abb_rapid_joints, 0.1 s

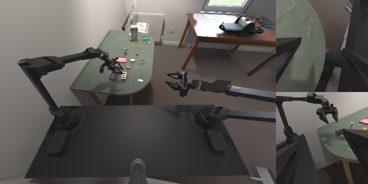R joints 38 -31 155 130 43 45, 244 -190 1067, 34 94 -5, 93 -35 -9, 66. L joints 28 18 93 50 64 110, 407 124 977, -15 -70 -70, -95 -10 29, 66. Camera -136 -1 1494, 55 -1 -83, -1 -100 0
T_ROB_R: MoveAbsJ [37.9,-30.7,155.4,129.6,43.4,44.6], vmax, fine, tool0;
T_ROB_R: g_MoveTo 66.0;
T_ROB_L: MoveAbsJ [28.5,17.9,93.1,49.5,63.8,109.9], vmax, fine, tool0;
T_ROB_L: g_MoveTo 66.0;

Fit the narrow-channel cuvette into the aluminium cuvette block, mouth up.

T_ROB_L: MoveAbsJ [32.6,25.8,80.4,41.3,63.8,118.5], vmax, fine, tool0;
